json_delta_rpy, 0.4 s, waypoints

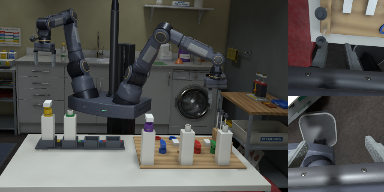R 307 -258 357, 0 0 -100, 0 -100 0, 110. L 87 673 226, 0 0 -100, 49 -87 0, 30. Base. Camera 1867 1034 635, -90 -39 -22, -40 91 5

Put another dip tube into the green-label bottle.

{"right": {"position": {"x": 0.0, "y": -0.1, "z": -0.1}, "rotation": {"roll": 0.0, "pitch": 0.1, "yaw": 0.0}}, "left": {"position": {"x": -23.2, "y": 27.5, "z": -0.4}, "rotation": {"roll": 0.4, "pitch": 0.1, "yaw": 0.2}}, "base": {"forward": -0.1, "left": 0.2, "turn_left": 0.0}}
